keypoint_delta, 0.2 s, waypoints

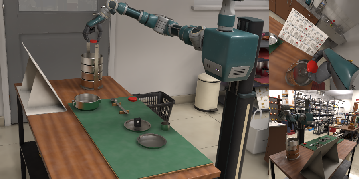R -210 449 2027, 0 100 -1, -95 0 -31, 42, tips 15 19 124, 24 76 125, 6 76 125, -10 43 56, -22 42 51. Base. Camera 737, 2 34 94, 100 -5 0

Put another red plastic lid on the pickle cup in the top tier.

R497542504484500498512500509t501517497i499493499m500490497r500500500l500500500 B500500500
